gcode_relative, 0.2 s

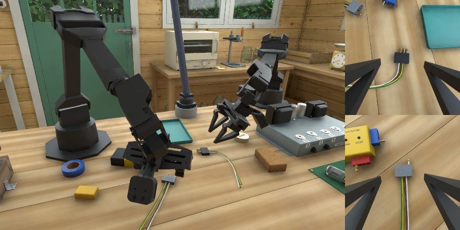R 391 -302 849, -35 36 -87, 69 72 2, 66. L 315 -87 867, -25 -49 -83, -92 39 5, 66. Camera 807 -508 1203, -81 44 -39, 47 88 1

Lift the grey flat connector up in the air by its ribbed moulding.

T1 G91 G1 X0.0 Y0.0 Z-0.7 A-0.1 B0.2 C-0.3 S65.3
